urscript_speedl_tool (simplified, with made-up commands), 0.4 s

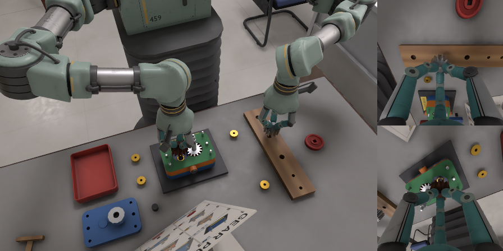R -57 643 418, 1 100 0, -74 0 67, 8, tips 0 -13 146, 10 6 146, -10 6 145. L 220 675 499, 0 100 0, 74 0 -67, 8, tips 0 13 145, 10 -6 145, -10 -6 145. Base. Camera 763, -4 80 59, 100 5 0

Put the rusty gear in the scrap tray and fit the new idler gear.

right: speedl(in_tool([0.005, 0.005, -0.041, 0.00, 0.00, 0.00]), a=5)
right: rq_move(255)
right: set_thumb([0.000, 0.000, 0.000])
right: set_index([0.000, 0.000, 0.000])
right: set_middle([0.000, 0.000, 0.000])
left: speedl(in_tool([-0.020, -0.013, -0.037, 0.00, 0.00, 0.00]), a=5)
left: rq_move(255)
left: set_thumb([0.000, 0.000, 0.000])
left: set_index([0.000, 0.000, 0.000])
left: set_middle([0.000, 0.000, 0.000])
set_base([0.000, 0.000, 0.000])
